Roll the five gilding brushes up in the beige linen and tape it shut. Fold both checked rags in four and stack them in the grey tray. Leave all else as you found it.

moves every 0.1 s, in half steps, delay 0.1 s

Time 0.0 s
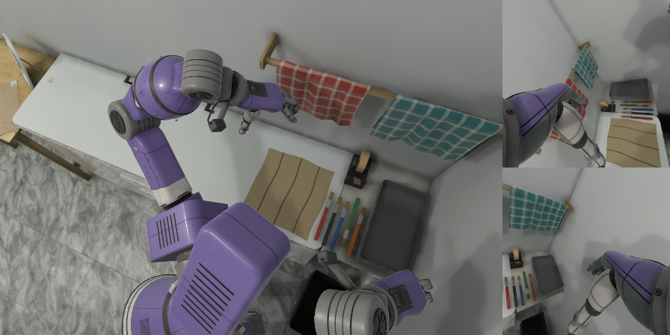C568 R546659252500600500597500524096t515488623i521606624m504606625r487607622e527647180 L497660339500600500403500476096t515512623i521394624m504394625r487393622e418660349

hold
B500500503
B500500510
B500500520
B500500531
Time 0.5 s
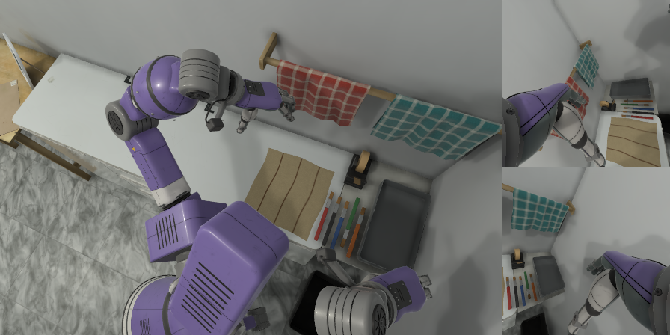C568 R546659255500600500596500527096t515488623i521606624m504606625r487607622e529647182 L494660341500600500404500473096t515512623i521394624m504394625r487393622e415660348

B500500540
B500500548
B500500557
B500500564
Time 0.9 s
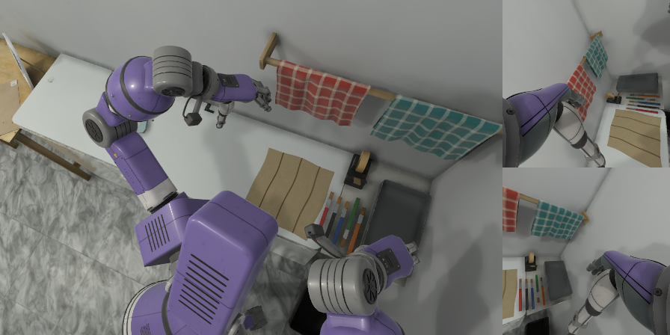C568 R542659270500600500591500541096t515488623i521606624m504606625r487607622e536647196 L478660347500600500408500460096t515512623i521394624m504394625r487393622e399660343

B500500569
B500500574
B500500576
B500500578
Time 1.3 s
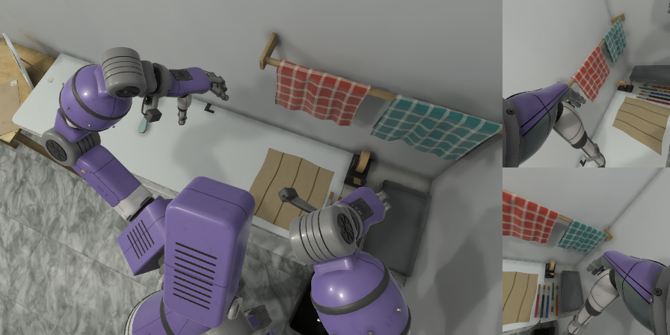C568 R533659289500600500582500557096t515488623i521606624m504606625r487607622e541647212 L456660352500600500418500443096t515512623i521394624m504394625r487393622e382660334

B500500579
B500500576
B500500575
B500500572
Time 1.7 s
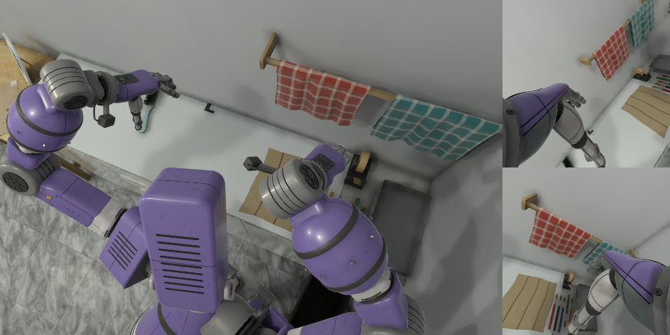C568 R518659309500600500566500575096t515488623i521606624m504606625r487607622e545647236 L428660352500600500434500425096t515512623i521394624m504394625r487393622e360660317

B500500567
B500500561
B500500554
B500500546
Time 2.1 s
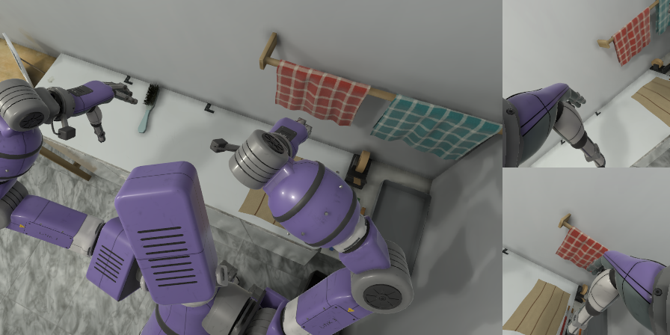C568 R501659324500600500548500588096t515488623i521606624m504606625r487607622e541647261 L403660346500600500452500412096t515512623i521394624m504394625r487393622e343660294

B500500537
B500500527
B500500518
B500500508
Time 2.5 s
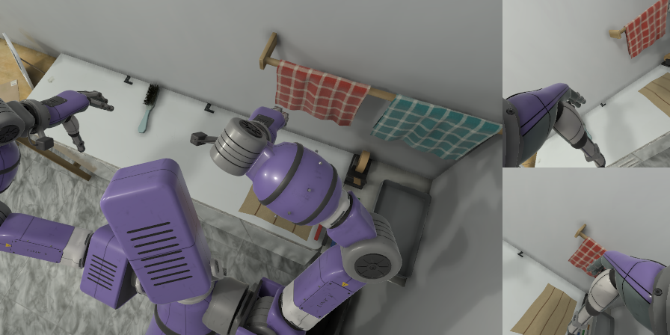C568 R493659329500600500540500592096t515488623i521606624m504606625r487607622e539647270 L393660342500600500460500408096t515512623i521394624m504394625r487393622e338660285

hold
hold
hold
R500490498e499498508 L500490498e498494500
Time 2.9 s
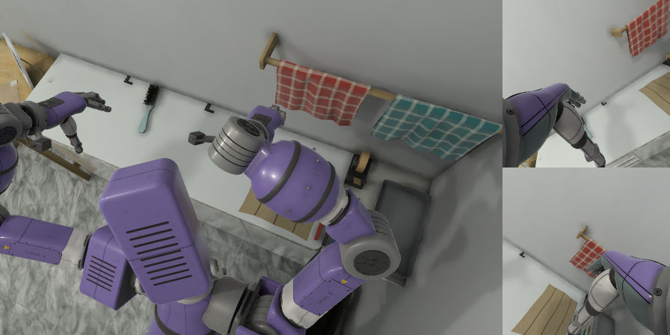C568 R492659329500600500540500592096t515488623i521606624m504606625r487607622e539647270 L393660342500600500460500408096t515512623i521394624m504394625r487393622e338660285

R497472496502500500500e498490514 L497474496502500500500e498478500
R497456496e494476513 L497458496e497464496
R499448496e492468510 L499448496e501452494
R499448496e491464506 L500448498e501450492
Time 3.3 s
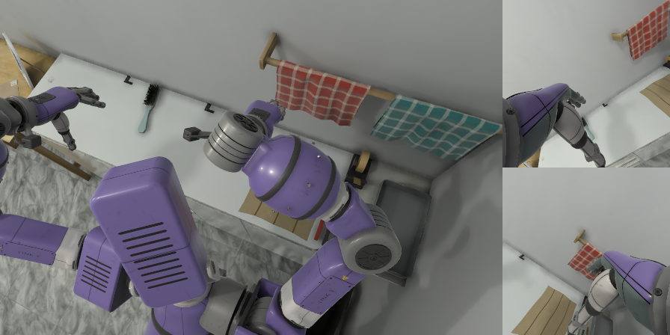C568 R492652328500600501539499592096t515488623i521606624m504606625r487607622e538644272 L392653341500600501460501408096t515512623i521394624m504394625r487393622e338655284

R500454498e492462501 L500454498502500500500e497452492
R500460500e496464499 L500460500e495456493
R500462502e495464497 L500462502e495452493
R501472504e499468496 L501472504498500500500e495454493
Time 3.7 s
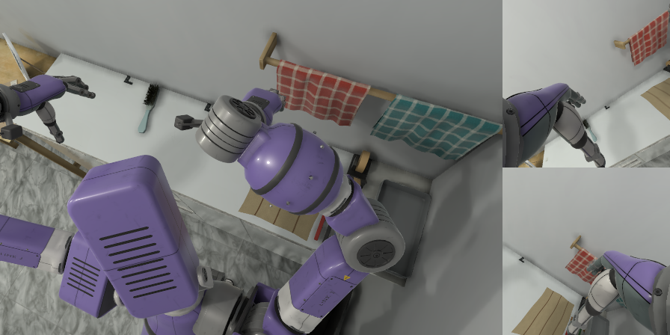C568 R492641327500600501540499592096t515488623i521606624m504606625r487607622e536636273 L392642341501600502460502408096t515512623i521394624m504394625r487393622e338644283

R503488508e502480498 L503486508e493466497
R503504508498500500500e503498504 L503502508498500500500e497488505
R503506506
hold
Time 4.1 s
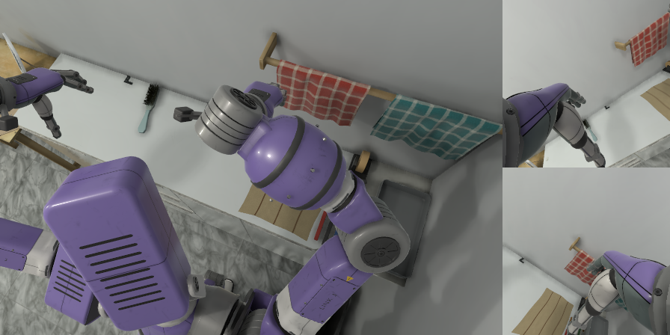C568 R492640329500600500539500592096t515488623i521606624m504606625r487607622e537632272 L393640342500600500460500408096t515512623i521394624m504394625r487393622e337637282

hold
hold
R498500498
R494510503497498505500
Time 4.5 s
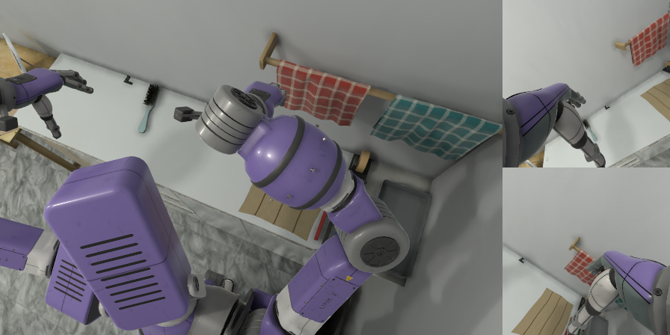C568 R492640329500600500539500592096t515488623i521606624m504606625r487607622e537632273 L393640342500600500460500408096t515512623i521394624m504394625r487393622e337637282

R489526504494498513500
R479544506490496524500e517524505
R468560503484494535500e521532506
R457574497475496545500e526548512
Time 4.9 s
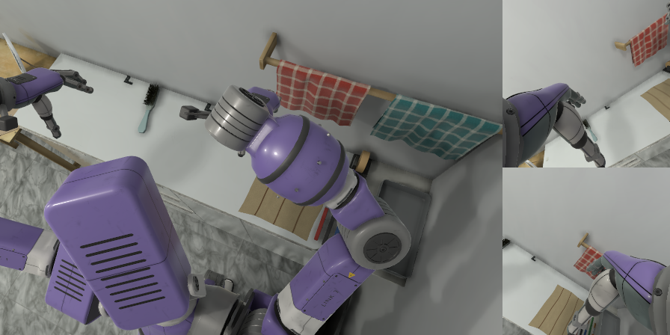C568 R487649329483598492535514593096t515488623i521606624m504606625r487607622e540637274 L393640342500600500460500408096t515512623i521394624m504394625r487393622e337637282

R447586489467500556500e529560515
R438582480460504564500e534564506
R429580468448508574500e537578504
R425568456437516582500e540594499
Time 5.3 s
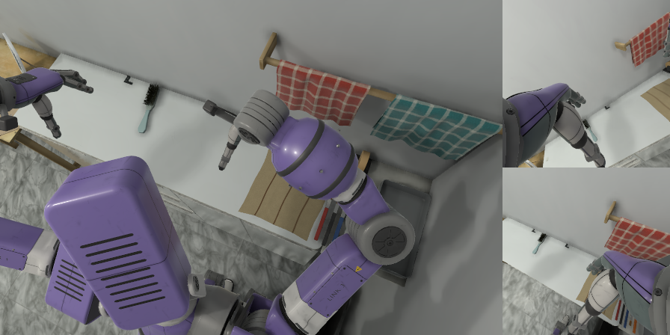C568 R472666324441573466521555581096t515488623i521606624m504606625r487607622e547652276 L393640342500600500460500408096t515512623i521394624m504394625r487393622e337637282

R429550451424524586500e539602493
R439528454409532587500e536600484
R453510463399536583500e532600474
R470500481388540578500e528602465
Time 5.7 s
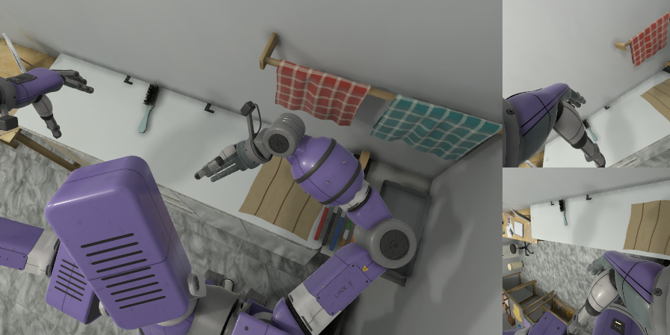C568 R458670315409507458490592537096t515488623i521606624m504606625r487607622e553668275 L393640342500600500460500408096t515512623i521394624m504394625r487393622e337637282

R489502504373542575500e525602457
R506514525364540570500e519596448
R521532539361534565500e514588443
R530558546356530559500e511582437
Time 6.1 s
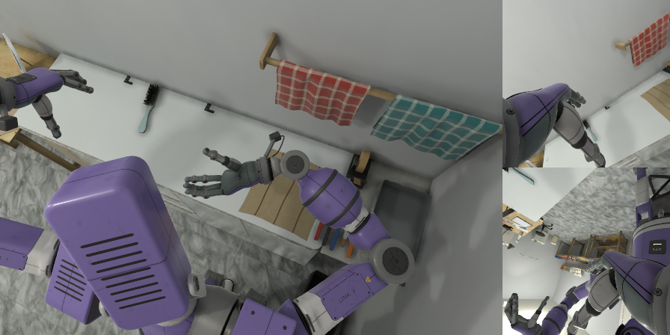C568 R458670320424440526435561454096t515488623i521606624m504606625r487607622e559693263 L393640342500600500460501408096t515512623i521394624m504394625r487393622e337637282

R534586543357526553500e509574434
R532604531366522548500e505560434
R525620516371516543500
R516624499383512539500
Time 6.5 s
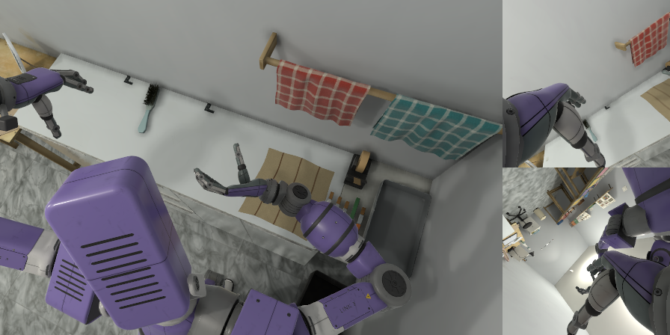C568 R465690330450473582419483444096t515488623i521606624m504606625r487607622e560705252 L393640342500600500460500408096t515512623i521394624m504394625r487393622e337637282

R509614484400510532500
R504602475411506526500
R501586469426504521500
R499564472446504515500
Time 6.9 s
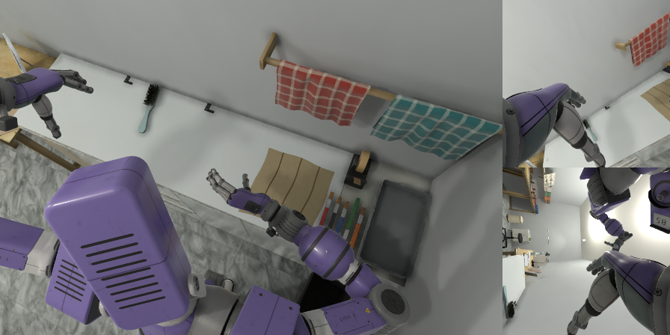C568 R467719325455531584427433486096t515488623i521606624m504606625r487607622e560712239 L393640342500600500460500408096t515512623i521394624m504394625r487393622e337637282

R496544476461502511500
R498520488481500505500
R499508496
hold
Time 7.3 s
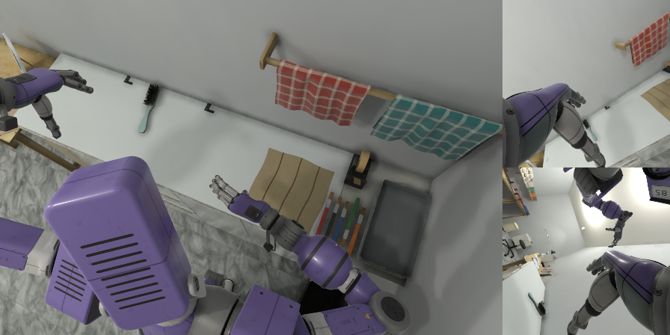C568 R466725322454544577431428499096t515488623i521606624m504606625r487607622e560713236 L393640342500600500460500408096t515512623i521394624m504394625r487393622e337637282

hold
hold
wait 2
R505502507500504498500
R516510522499508492500
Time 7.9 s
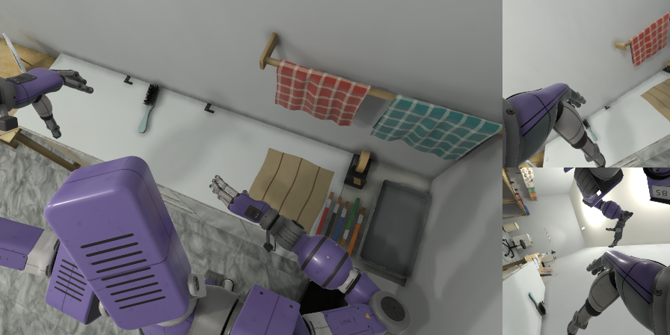C568 R466726322454544577430428499096t515488623i521606624m504606625r487607622e560713236 L393640342500600500460500408096t515512623i521394624m504394625r487393622e337637282

R531520537496514487500
R548528553493520481500
R564536562492526475500
R581540567487528470500e490514504
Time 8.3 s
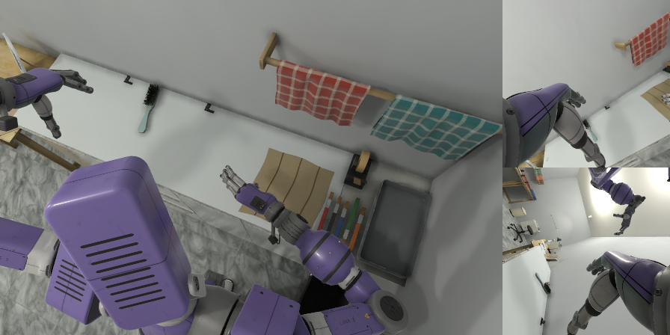C568 R477732333473553580422439514096t515488623i521606624m504606625r487607622e559715237 L393640342500600500460500408096t515512623i521394624m504394625r487393622e337637282

R599546568480532467500e489518504
R612550560476532466500e487520504
R624554546470530467500e484524503
R628554526462528470500e484526503
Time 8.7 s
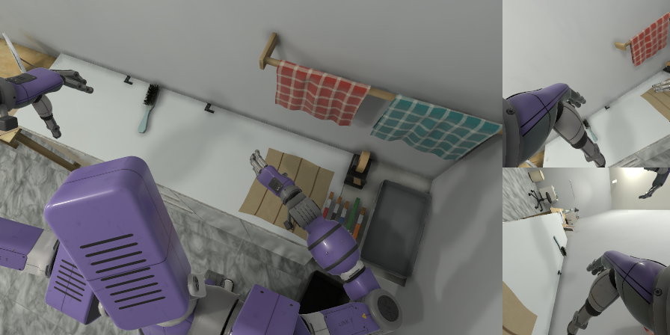C568 R502744346506570571416465541096t515488623i521606624m504606625r487607622e556719238 L393640342500600500460500408096t515512623i521394624m504394625r487393622e337637282

R629556504457524473500e482526503
R621554481452516480500e482526501
R607550461452508490500e482524501
R588546446451502498500e482522501
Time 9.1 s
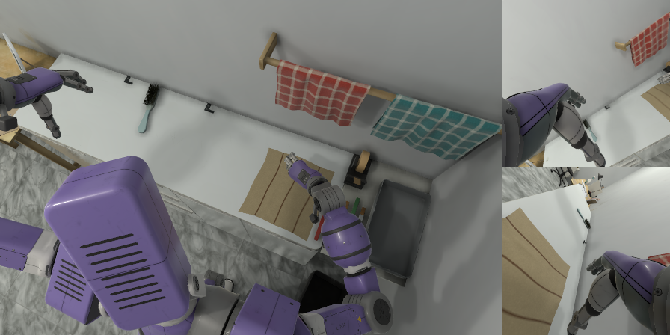C568 R526755344524585546418492557096t515488623i521606624m504606625r487607622e554723239 L393640342500600500460500408096t515512623i521394624m504394625r487393622e337637282

R570538435454496504500e484520501
R552530428459492509500e484520499
R540524426464488514500e484520499
R528514430471486517500e486516500
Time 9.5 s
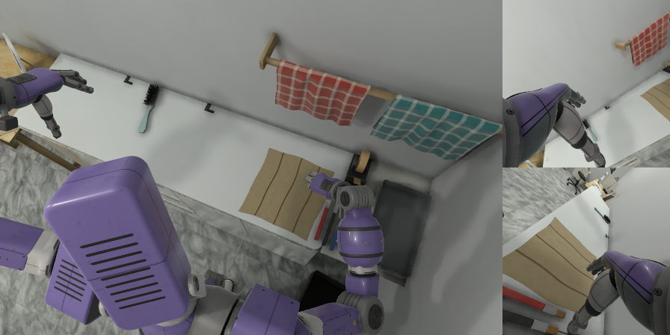C568 R540763328518597517416506554096t515488623i521606624m504606625r487607622e550727238 L393640342500600500460500408096t515512623i521394624m504394625r487393622e337637282

R519510436475484519500e488514500
R513506447481486518500e492510499
R507502460486490515500e494508499
R503500473492492510500e494506499
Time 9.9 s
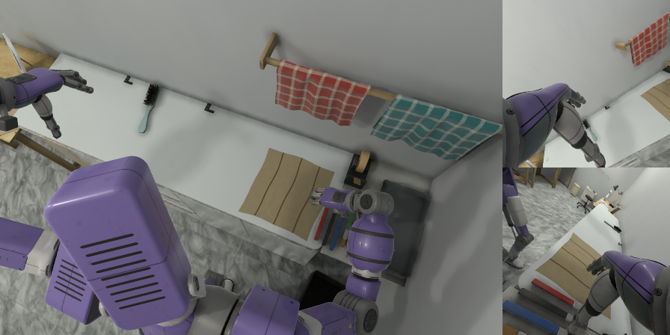C568 R544765314504600503410502543096t515488623i521606624m504606625r487607622e547730237 L393640342500600500460500408096t515512623i521394624m504394625r487393622e337637282

R502500486
R501500496498500502500
hold
R500500500
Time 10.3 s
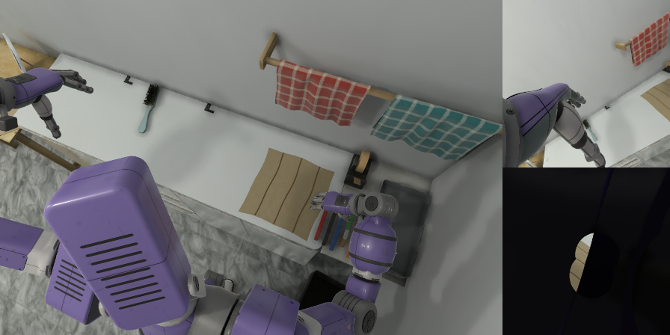C568 R544765312500600500409500541096t515488623i521606624m504606625r487607622e547731237 L393640342500600500460500408096t515512623i521394624m504394625r487393622e337637282

hold
R500504500t500504501i500496501m500495500r500496500
R502508500t500510501i500490501m500490500r500490500
R504514497t500504501i500497501m500499500r500494500
R506522497t500516503i500492502m500495501r500493500
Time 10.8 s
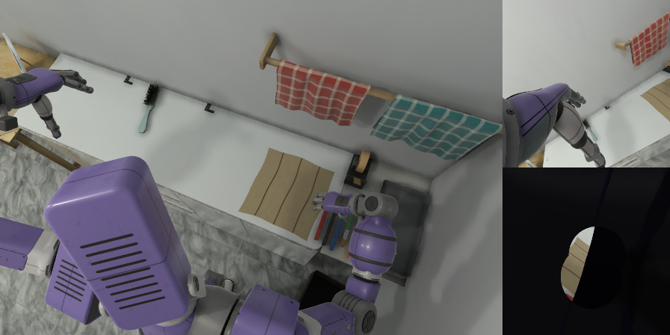C568 R544767311500600500409500541089t515495624i521599626m504600625r488599622e546731237 L393640342500600500460500408096t515512623i521394624m504394625r487393622e337637282

R507528495t500503500i500497500m500496500r500497500
R507528495t500502499i500497499m500496499r500497500
R508528497t500497498m500497499
R508528497500498498500t500504500i500499500m500497500r500499500
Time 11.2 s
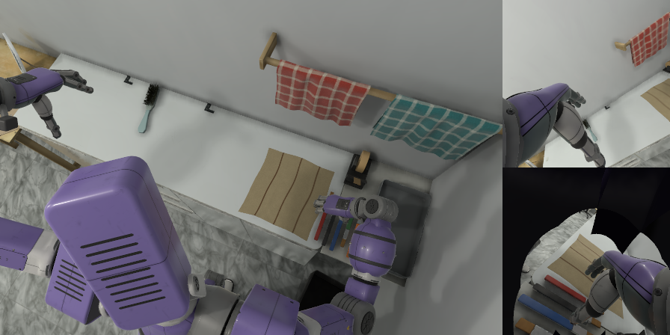C568 R546772310500600500409500541081t515500625i521595626m504596625r488596622e546732236 L393640342500600500460500408096t515512623i521394624m504394625r487393622e337637282

R507528495t499500500i500499500m500498500
R507528495t500499500
R508526497
R506520497
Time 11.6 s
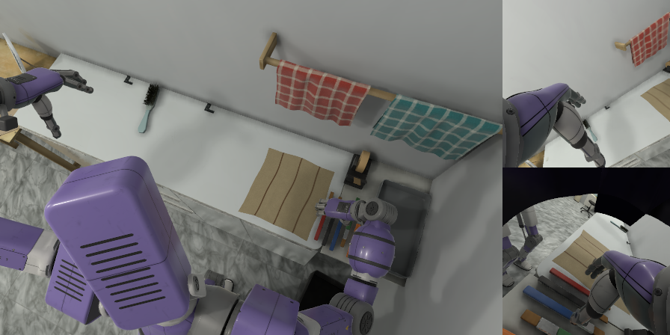C568 R548779309500600500408500540079t515500624i521594625m504594625r488595622e545733236 L393640342500600500460500408096t515512623i521394624m504394625r487393622e337637282

R504514497
hold
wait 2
R500502500
R500504500
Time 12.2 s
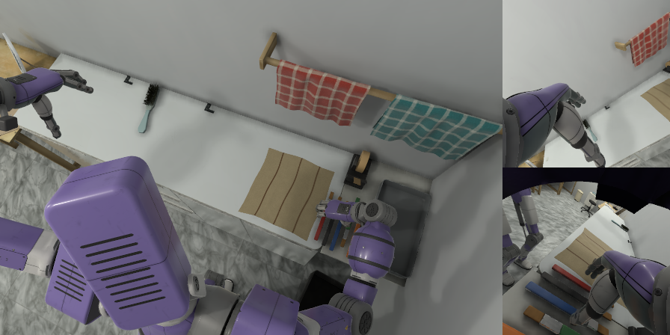C568 R548781309501600500408501540080t515499624i521594625m504594625r488595622e545733236 L393640342500600500460500408096t515512623i521394624m504394625r487393622e337637282

R500508500
R500510500
R500510500
R500508500
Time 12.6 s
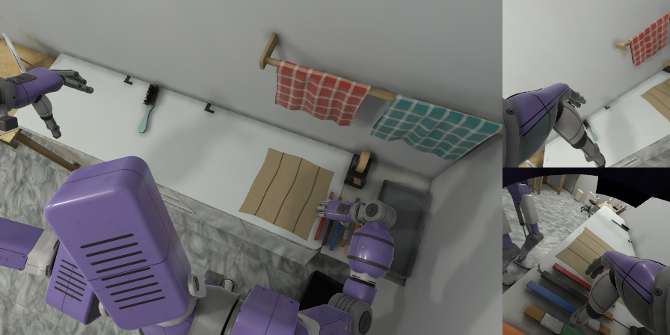C568 R548782309501600500409501540080t515499624i521594625m504594625r488595622e544734236 L393640342500600500460500408096t515512623i521394624m504394625r487393622e337637282

R500508500
R500508500
R500508500
R500510500
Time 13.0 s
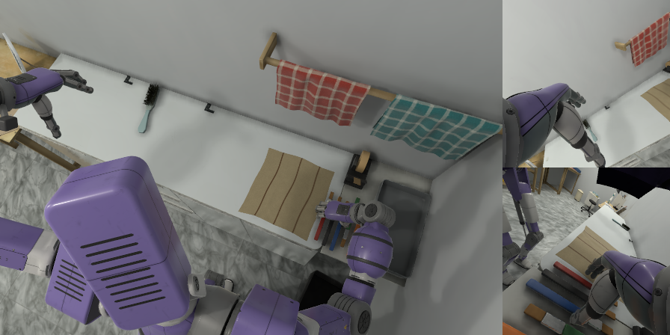C568 R548784309501600500408501540080t515499624i521594625m504594625r488595622e544734236 L393640342500600500460500408096t515512623i521394624m504394625r487393622e337637282

R500510500
R500508500
R500508500
R500510500
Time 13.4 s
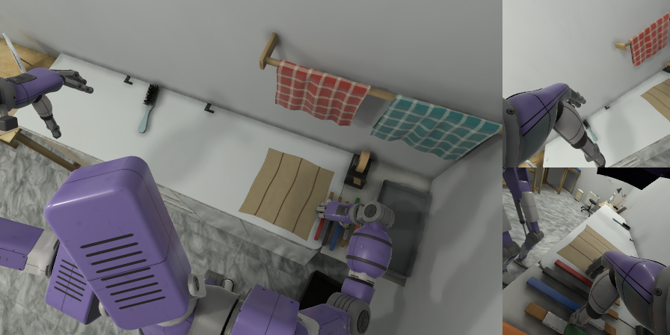C568 R548786309501600500408501540080t515499624i521594625m504594625r488595622e543734236 L393640342500600500460500408096t515512623i521394624m504394625r487393622e337637282

R500510500
R500510500
R500508500
R500500500
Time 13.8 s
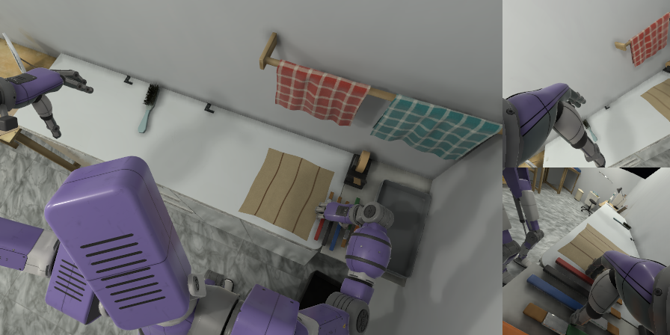C568 R548788309500600500408500540080t515499624i521594625m504594625r488595622e543735237 L393640342500600500460500408096t515512623i521394624m504394625r487393622e337637282

Rm500501501
hold
hold
hold
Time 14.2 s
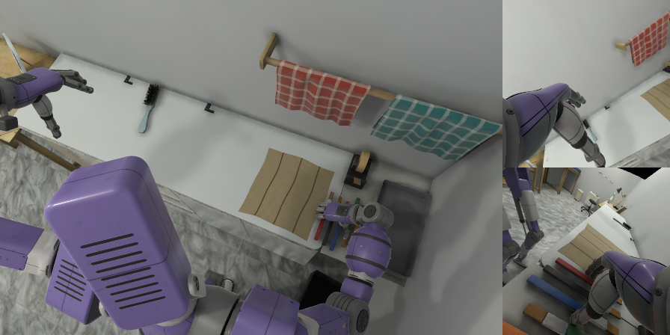C568 R548788309500600500408500540080t515499624i521594625m504594625r488595622e543735237 L393640342500600500460500408096t515512623i521394624m504394625r487393622e337637282

hold
R500500500501500504500t500503500i500497500m500497500r500497500
R500500500503500508500t500509500i500491500m500491500r500491500
R500500502503500506500t500512500i500488500m500488500r500488500
Rt500512500i500488500m500488500r500488500
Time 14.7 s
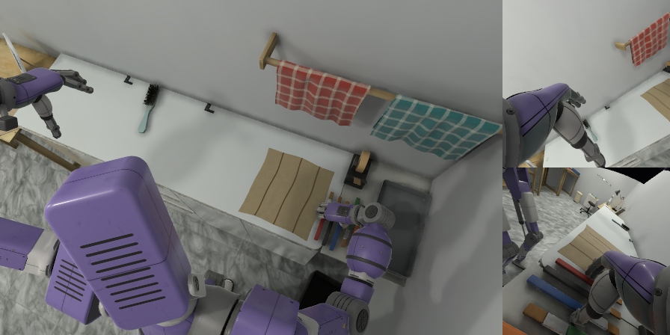C568 R548788309497600502409497540070t515503624i521588625m504588625r488589622e543735237 L393640342500600500460500408096t515512623i521394624m504394625r487393622e337637282

R500502500500500502500t500512500i500488500m500488500r500488500
Rt500511500i500488500m500488500r500488500
Rt500510500i500488500m500488500r500488500
Rt500510500i500495500m500495500r500495500
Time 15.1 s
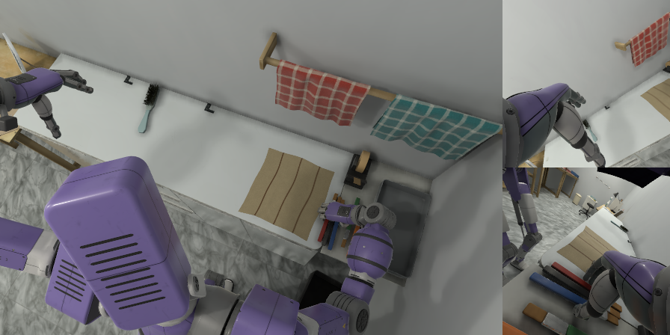C568 R548787309496600502409496540046t515514624i521575625m504575625r488576622e543735237 L393640342500600500460500408096t515512623i521394624m504394625r487393622e337637282

Rt500503500r500496500
Rt500504499i500498499r500496500
Rt501508499i500495499m500498499
Rt501513498i500493499m500497499r500498499
Ri500494499m500497499r500498499
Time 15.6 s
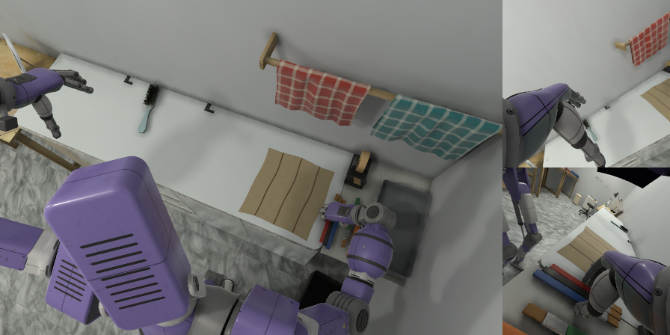C568 R548787309496600502409496540039t515516624i521569625m504570625r488568622e543735237 L393640342500600500460500408096t515512623i521394624m504394625r487393622e337637282

Rt501515498i500492499m500495499
Ri500492498r500499500
hold
Rt500515498
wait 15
R500500500
R500498500
R500494500
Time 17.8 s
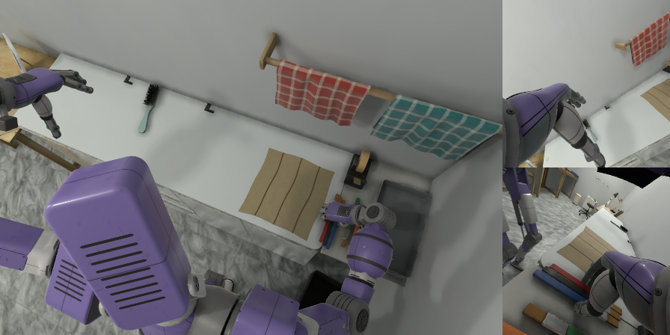C568 R548787309496600502409496540037t515517625i521569625m504569625r487568622e543735237 L393640342500600500460500408096t515512623i521394624m504394625r487393622e337637282

R500492500r500498500
R500490500
R500490500
R500490500t500512498i499493499m500495499r500498499
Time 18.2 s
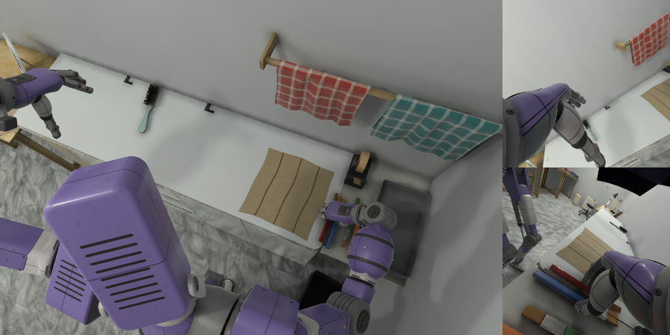C568 R548785309496600502409496540031t515521624i521566625m504569625r487566622e544734236 L393640342500600500460500408096t515512623i521394624m504394625r487393622e337637282

R500490500t500503499i499498500r500499500
Rt501501500i500500501m500499500r500501500
Rt500498501i500505501m500503501r500502500
Rt500499501r500502500
